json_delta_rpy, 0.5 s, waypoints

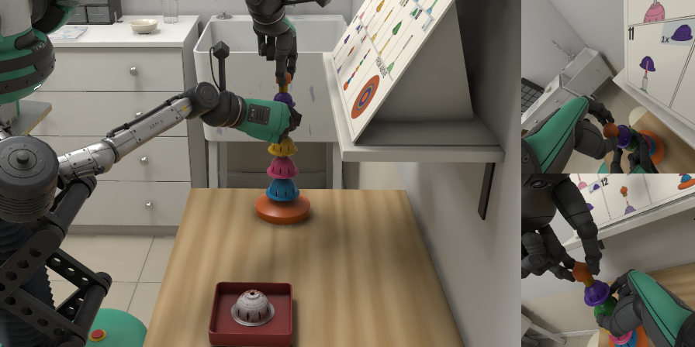R 586 2 212, 22 81 -55, 96 -26 1, 21, tips 16 22 124, 15 71 125, 7 45 62, -10 43 56, -22 42 51. L 589 7 304, 1 0 -100, -20 -98 0, 22, tips 16 -29 124, 24 -66 125, 6 -67 126, -10 -40 65, -21 -40 58. Base. Camera 590 -1102 653, -4 89 -45, 100 4 -1

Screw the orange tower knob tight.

{"right": {"position": {"x": 0.3, "y": 0.0, "z": -6.1}, "rotation": {"roll": -0.4, "pitch": 0.4, "yaw": -0.1}, "grip": 0.06, "thumb": {"thumb_x": 1.3, "thumb_y": 42.8, "thumb_z": -18.0}, "index": {"index_x": 7.0, "index_y": -42.6, "index_z": -20.1}, "middle": {"middle_x": 0.0, "middle_y": -0.8, "middle_z": 0.6}, "ring": {"ring_x": -0.2, "ring_y": -0.6, "ring_z": -0.3}, "little": {"little_x": 0.1, "little_y": 0.3, "little_z": -0.3}}, "left": {"position": {"x": 1.5, "y": 1.1, "z": -3.8}, "rotation": {"roll": 0.1, "pitch": 0.3, "yaw": -42.2}, "grip": 0.06, "thumb": {"thumb_x": 0.3, "thumb_y": -24.2, "thumb_z": -8.9}, "index": {"index_x": -1.8, "index_y": 12.4, "index_z": -4.2}, "middle": {"middle_x": -0.8, "middle_y": 13.6, "middle_z": -5.4}, "ring": {"ring_x": 0.1, "ring_y": 0.1, "ring_z": -5.5}, "little": {"little_x": 0.6, "little_y": 0.0, "little_z": -3.4}}, "base": {"forward": 0.0, "left": 0.1, "turn_left": 0.0}}
